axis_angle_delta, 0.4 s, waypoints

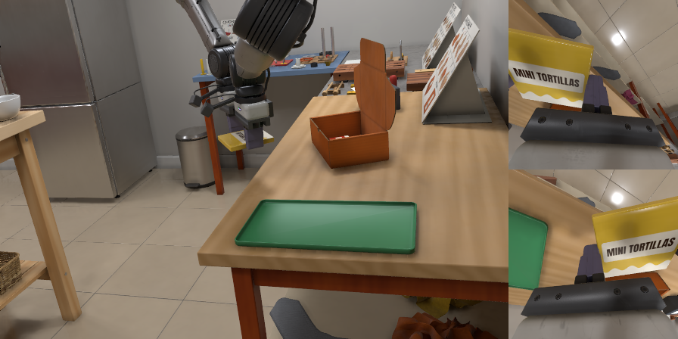R -189 85 115, -2 6 -100, -11 99 6, 0. L -203 213 116, 0 -7 -100, -10 99 -7, 0. Base. Camera -410 -1022 469, 18 92 -35, 97 -23 -12

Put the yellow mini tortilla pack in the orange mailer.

right position: 0.0 0.3 0.1; rotation: 0.99 -0.01 -0.17 0.5
left position: 0.1 -0.3 0.1; rotation: -1.00 -0.06 0.02 0.5
base: 0.9 1.5 -1.1
